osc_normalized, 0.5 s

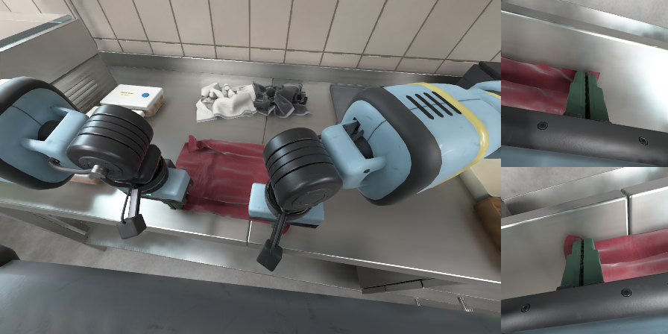R 342 -35 22, 8 0 -100, 5 100 0, 1. L 363 190 23, 10 0 -100, 7 100 0, 2. Base. Head 6 53. Camera 199 7 393, 60 6 -79, 10 -100 0

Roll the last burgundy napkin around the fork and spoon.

[0.001, 0.000, 0.372, 0.000, 0.000, 0.000, 1.00, -0.004, 0.000, 0.356, 0.001, 0.005, 0.000, 1.00, 0.000, 0.000, 0.000, 0.000, 0.000]
